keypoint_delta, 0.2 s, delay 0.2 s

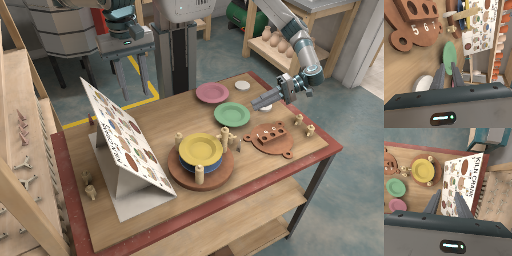R -155 470 613, 4 100 -7, -90 0 -43, 44. L 257 754 895, -88 41 -22, -40 -91 -10, 21. Base. Camera 1640, 0 70 71, 100 1 0

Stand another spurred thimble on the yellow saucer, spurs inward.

R382508476500500505511500487 L500500500 B500500500
